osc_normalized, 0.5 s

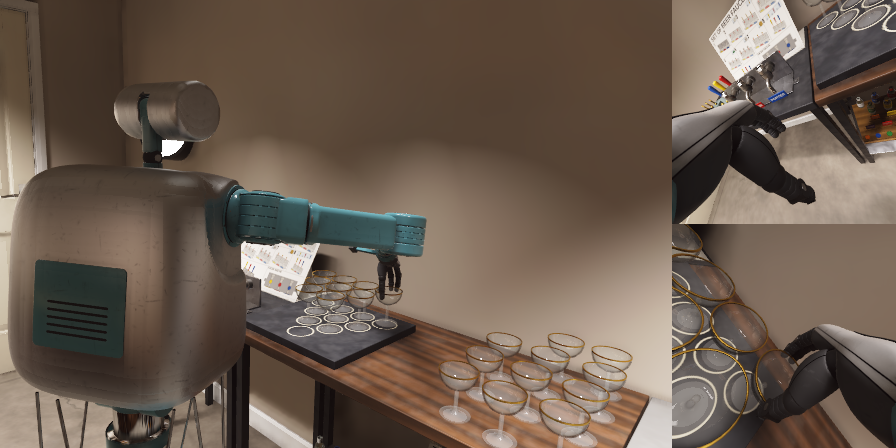R 585 -438 133, 0 -2 -100, 97 -25 1, 75, tips 15 3 125, 21 92 126, 4 94 126. L 347 115 91, 0 0 -100, -100 0 0, 88, tips 15 5 124, 21 -98 125, 4 -98 125. Base. Camera -773 -573 555, 96 22 -16, 23 -97 4

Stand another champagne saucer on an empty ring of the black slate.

[0.005, 0.014, -0.032, 0.000, 0.000, 0.000, -0.66, -0.009, -0.163, 0.003, 0.008, 0.122, -0.003, 0.001, 0.071, 0.002, 0.000, 0.000, 0.000, 0.000, 0.000, 0.000, -0.83, 0.000, 0.000, 0.000, 0.000, 0.000, 0.000, 0.000, 0.000, 0.000, 0.000, 0.000, 0.000]
